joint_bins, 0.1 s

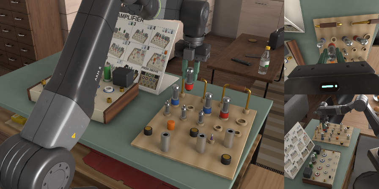R joints -55 50 55 0 76 -4, 479 480 147, 0 0 -100, 85 -52 0, 27. Torso joints 432. Base. Camera 233 -451 610, 7 87 -49, 100 -8 1

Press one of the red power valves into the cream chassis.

125 123 129 128 132 131 0 128 128 128 128
